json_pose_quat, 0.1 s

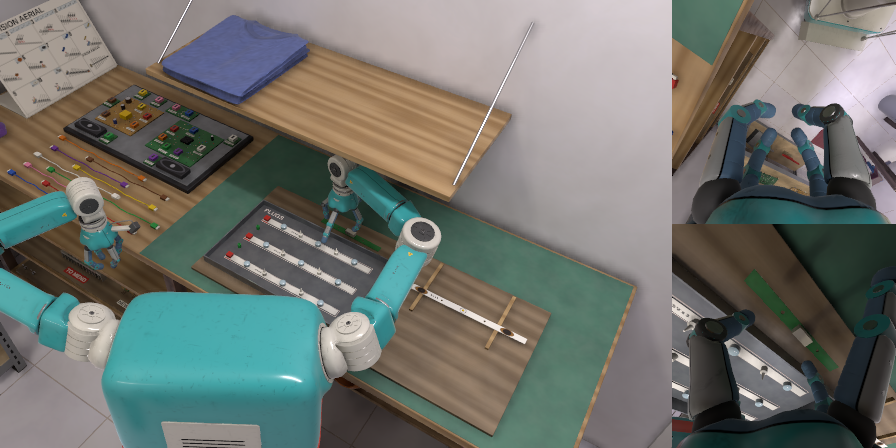R 561 -247 882, 0 0 -100, -49 -87 0, 75, tips 0 -48 123, 96 0 109, 0 40 123, -96 0 108. L 335 337 947, -1 0 -100, -59 -81 0, 29, tips 0 21 123, 21 0 123, 0 -21 123, -21 0 123. Base. Camera -660 -226 2116, 70 0 -71, 2 -100 3
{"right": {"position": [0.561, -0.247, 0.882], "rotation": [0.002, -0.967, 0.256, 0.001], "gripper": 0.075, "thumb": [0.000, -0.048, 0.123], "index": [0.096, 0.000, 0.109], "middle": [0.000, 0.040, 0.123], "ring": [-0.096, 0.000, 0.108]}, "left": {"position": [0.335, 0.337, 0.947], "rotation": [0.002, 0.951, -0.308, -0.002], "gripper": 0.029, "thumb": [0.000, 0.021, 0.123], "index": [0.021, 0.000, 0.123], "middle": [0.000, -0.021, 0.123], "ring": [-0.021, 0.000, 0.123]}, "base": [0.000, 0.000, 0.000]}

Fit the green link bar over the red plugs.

{"right": {"position": [0.559, -0.269, 0.883], "rotation": [0.002, -0.958, 0.285, 0.001], "gripper": 0.058, "thumb": [0.000, -0.041, 0.123], "index": [0.095, 0.000, 0.109], "middle": [0.000, 0.028, 0.123]}, "left": {"position": [0.335, 0.337, 0.946], "index": [0.022, 0.000, 0.124], "middle": [0.000, -0.022, 0.123]}}
